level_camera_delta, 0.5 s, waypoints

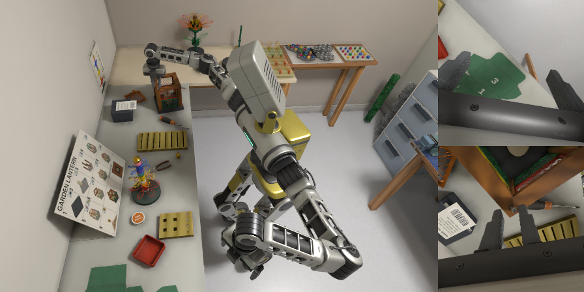R -302 924 1234, 0 100 0, 100 0 -8, 23. L 99 786 253, -1 100 0, 66 0 -75, 110. Base. Camera 1925, 4 76 65, 100 -5 0

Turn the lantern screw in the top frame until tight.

R500504500500524500500 B500500500
